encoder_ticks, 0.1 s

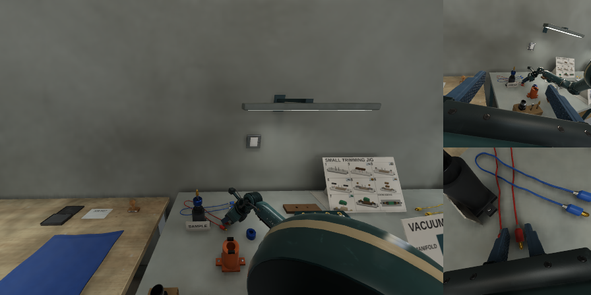R joints -11 42 25 92 -122 62 -24, 435 -532 34, 62 5 -79, 8 -100 0, 28. L joints 26 25 7 131 -83 76 -21, 383 111 400, 28 -96 -7, -96 -28 -3, 110. Torso joints 469. Base. Head -51 18. Camera 88 -72 591, 60 -74 -32, -78 -63 0
1920,2530,2332,3100,662,2755,1779,28,2340,2336,2124,3544,1099,2912,1808,110,469,0,0,2048,1469,2257

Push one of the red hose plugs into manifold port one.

1921,2520,2321,3081,659,2733,1761,28,2340,2336,2125,3544,1099,2912,1807,110,469,0,0,2048,1469,2257
